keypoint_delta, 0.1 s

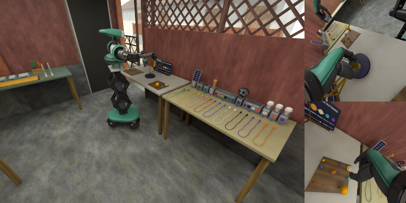R 81 587 1850, 0 100 -1, 91 0 42, 20, tips 15 22 125, 15 72 125, 6 43 74, -10 40 66, -21 39 60. L -138 689 2261, 2 100 -3, -35 4 94, 15, tips 15 -33 124, 24 -62 125, 7 -63 125, -10 -42 56, -22 -42 51. Base. Camera 1659, -1 53 85, 100 1 0

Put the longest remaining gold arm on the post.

R500500500496500498504500502t500501500i500500500m500500500r500500500l501500499 L544478477507500487497501514t503475490i498512496m499513494r500500500l500500500 B500500500
